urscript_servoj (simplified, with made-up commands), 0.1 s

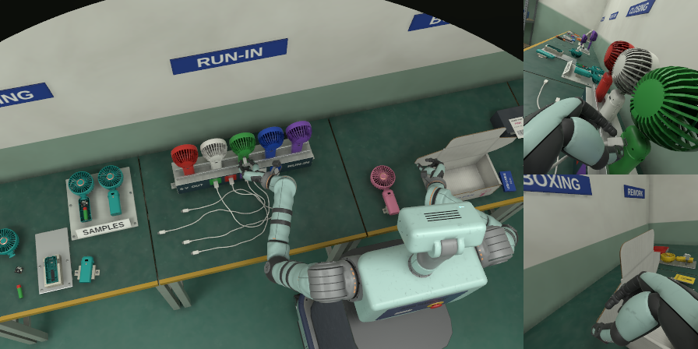R joints 8 40 -31 144 117 126 -96, 393 -248 255, 75 25 -62, 31 -95 -1, 14, tips 13 21 105, 13 58 105, 6 37 62. L joints 19 22 -17 87 119 81 -46, 578 352 165, 94 5 -34, 10 -99 14, 6, tips 9 -29 103, 12 -56 106, 5 -38 53. Torso joints 373. Base. Camera -229 516 1894, 39 -11 -91, -23 -97 2
right: servoj([0.1386, 0.7008, -0.5401, 2.5092, 2.0492, 2.1939, -1.6697])
right: rq_move(211)
right: set_thumb([0.013, 0.021, 0.105])
right: set_index([0.013, 0.058, 0.105])
right: set_middle([0.006, 0.037, 0.062])
left: servoj([0.3395, 0.3787, -0.2996, 1.5214, 2.0730, 1.4087, -0.8067])
left: rq_move(237)
left: set_thumb([0.009, -0.029, 0.103])
left: set_index([0.012, -0.056, 0.106])
left: set_middle([0.005, -0.038, 0.053])
set_torso([0.373])
set_base([0.000, 0.000, 0.0000])

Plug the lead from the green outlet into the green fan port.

right: rq_move(210)
right: set_middle([0.006, 0.037, 0.061])
left: servoj([0.2824, 0.3890, -0.3397, 1.5217, 1.9284, 1.3443, -0.6790])
left: rq_move(217)
left: set_thumb([0.011, -0.022, 0.104])
left: set_index([0.012, -0.057, 0.106])
left: set_middle([0.005, -0.038, 0.057])
set_base([0.000, 0.000, 0.0003])
